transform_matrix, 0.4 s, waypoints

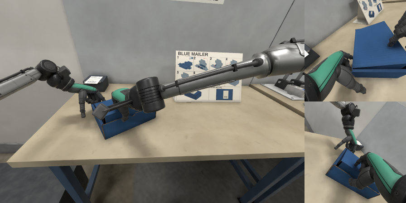R 583 32 104, 30 14 -94, 83 44 33, 29, tips 15 18 124, 15 79 125, 6 44 74, -10 41 66, -22 39 59. L 687 148 52, -32 -26 -91, -74 67 7, 72, tips 15 12 123, 15 -106 124, 6 -44 74, -10 -40 66, -22 -39 60. Base. Camera 224 -16 378, 83 -16 -53, -16 -99 5
right matrix: -0.464 0.833 0.303 0.583 0.886 0.442 0.141 0.032 -0.016 0.334 -0.943 0.104; gripper: 0.029; thumb: 0.015 0.018 0.124; index: 0.015 0.079 0.125; middle: 0.006 0.044 0.074; ring: -0.010 0.041 0.066; little: -0.022 0.039 0.059
left matrix: -0.597 -0.735 -0.321 0.687 -0.691 0.674 -0.261 0.148 0.408 0.066 -0.910 0.052; gripper: 0.072; thumb: 0.015 0.012 0.123; index: 0.015 -0.106 0.124; middle: 0.006 -0.044 0.074; ring: -0.010 -0.040 0.066; little: -0.022 -0.039 0.060
base: 0.000 0.000 0.000

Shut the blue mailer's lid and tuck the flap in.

right matrix: -0.459 0.885 0.079 0.581 0.888 0.459 0.027 0.029 -0.013 0.083 -0.997 0.087; gripper: 0.028; thumb: 0.015 0.017 0.124; index: 0.015 0.076 0.126; ring: -0.010 0.041 0.065; little: -0.021 0.039 0.059
left matrix: -0.597 -0.735 -0.322 0.687 -0.691 0.674 -0.261 0.148 0.409 0.067 -0.910 0.052; thumb: 0.015 0.013 0.123; little: -0.021 -0.039 0.060
